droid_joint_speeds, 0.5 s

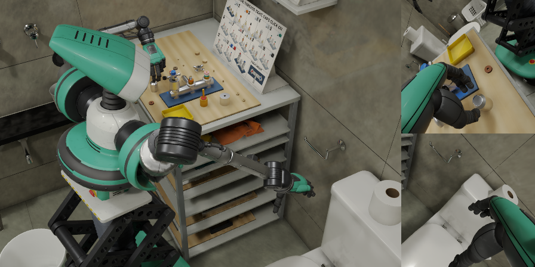R joints 25 146 -51 128 -7 12 128, 362 -468 933, 1 0 -100, 100 0 1, 96, tips 15 -12 123, 21 106 124, 4 106 125, -13 107 122, -28 104 102. L joints 103 79 -92 90 127 -91 -91, 438 372 923, 0 0 -100, 21 98 0, 38, tips 15 -20 124, 24 -73 126, 7 -73 125, -9 -40 66, -21 -39 59. Torso joints 200. Base. Camera -407 -1041 2045, 45 59 -67, 77 -63 -4

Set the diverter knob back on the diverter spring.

[0.00, 0.00, 0.00, 0.00, 0.00, 0.00, 0.00, 0.00, 0.000, 0.000, 0.000, 0.000, 0.000, 0.000, 0.000, 0.000, 0.000, 0.000, 0.000, 0.000, 0.000, 0.000, 0.000, -0.15, 0.00, -0.04, 0.01, -0.03, 0.16, -0.11, 0.61, 0.000, 0.000, 0.000, 0.000, 0.000, 0.000, 0.000, 0.000, 0.000, 0.000, 0.000, 0.000, 0.000, 0.000, 0.000, 0.000, 0.000, 0.000, 0.000]
